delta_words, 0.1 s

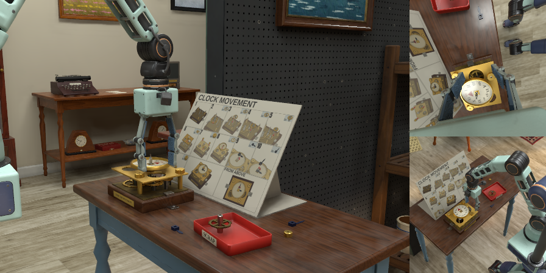R -118 272 1073, 1 100 1, -79 1 -62, 77. Base. Camera 395, 0 19 98, 100 -1 0

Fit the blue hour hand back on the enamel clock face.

R right 18 down 12 near 47 tipaway 0 close 18 B500500500
